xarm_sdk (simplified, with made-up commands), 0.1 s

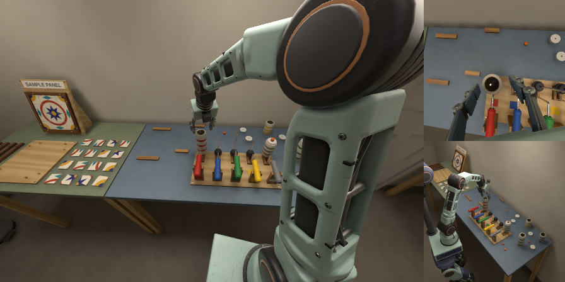R 503 306 228, 30 17 -94, 48 -87 0, 74. Base. Camera -1 152 675, 68 14 -72, 21 -98 0
arm.set_servo_cartesian([502.8, 305.7, 227.9, -179.7, -19.9, 28.9])
arm.set_gripper_position(455)
base.move(0.0, 0.0, 0.0)

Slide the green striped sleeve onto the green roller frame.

arm.set_servo_cartesian([512.7, 283.2, 258.9, -179.6, -19.4, 26.9])
base.move(-0.2, -0.2, 0.0)
